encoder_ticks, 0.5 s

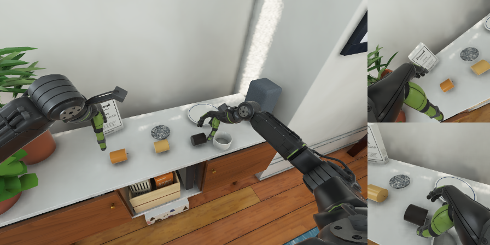R joints 30 48 -23 85 72 -56 17, 565 -300 65, -1 49 -87, 100 1 -1, 75, tips 15 2 125, 23 91 126, 6 92 125, -10 40 66, -22 39 60. L joints 78 29 -65 107 48 -99 66, 525 80 230, 0 0 -100, -100 0 0, 96, tips 15 12 123, 21 -106 124, 4 -106 125, -13 -107 122, -28 -104 102. Torso joints 135. Camera 111 -30 593, 69 -26 -68, -35 -94 0
2393,2599,1782,3016,2867,1406,2240,75,15,2,125,23,91,126,6,92,125,-10,40,66,-22,39,60,2934,2372,1311,3270,2600,925,2796,96,15,12,123,21,-106,124,4,-106,125,-13,-107,122,-28,-104,102,135

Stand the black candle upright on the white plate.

2360,2563,1764,3004,2825,1460,2243,75,15,2,124,23,92,125,6,92,125,-10,41,66,-21,39,60,2934,2372,1311,3270,2600,925,2796,96,15,12,123,21,-106,124,4,-106,125,-13,-107,122,-28,-104,102,135
